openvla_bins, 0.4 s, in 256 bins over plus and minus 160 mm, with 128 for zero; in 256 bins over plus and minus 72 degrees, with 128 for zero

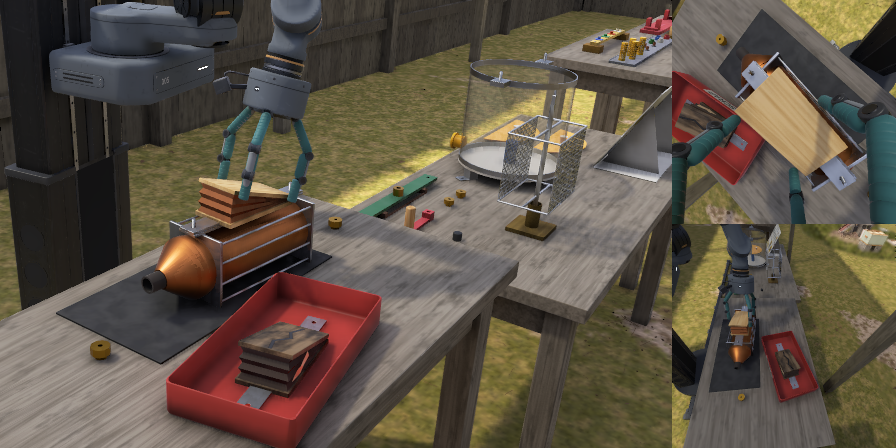R -137 -49 1289, -25 95 16, -79 -30 54, 126. Base. Camera 638, 6 -91 -40

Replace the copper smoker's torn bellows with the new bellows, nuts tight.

136 97 124 128 128 128 252 128 128 128
